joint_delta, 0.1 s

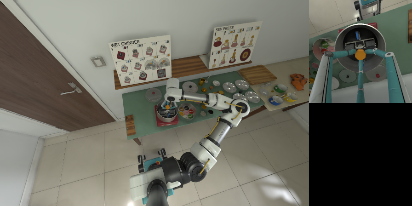R joints 125 58 -105 126 109 -90 23, 488 -235 217, 0 0 -100, 74 68 0, 32, tips 0 -23 198, 19 12 199, -19 12 199. Torso joints 287. Base. Camera 120 -24 1014, 48 -12 -87, -25 -97 0

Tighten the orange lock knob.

R522500478503508511852485t500515495i479486492m521485492 B500500500
